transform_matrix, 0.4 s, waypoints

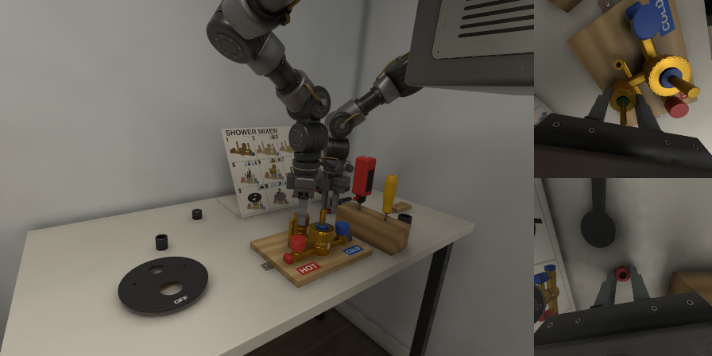R 551 -188 16, 0 0 -100, -96 -27 0, 25. L 438 36 79, -1 0 -100, -75 67 1, 42. Base. Camera -74 506 386, 79 -54 -29, -56 -83 4
right matrix: 0.266 -0.964 -0.004 0.551 -0.964 -0.266 0.000 -0.188 -0.001 0.004 -1.000 0.016; gripper: 0.025
left matrix: -0.665 -0.747 -0.005 0.438 -0.747 0.665 0.005 0.036 0.000 0.007 -1.000 0.079; gripper: 0.042
base: 0.000 0.000 0.000

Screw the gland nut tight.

right matrix: 0.265 -0.964 -0.004 0.551 -0.964 -0.265 0.000 -0.188 -0.001 0.004 -1.000 0.015; gripper: 0.020
left matrix: -0.985 -0.174 0.005 0.438 -0.174 0.985 0.005 0.038 -0.006 0.004 -1.000 0.078; gripper: 0.057
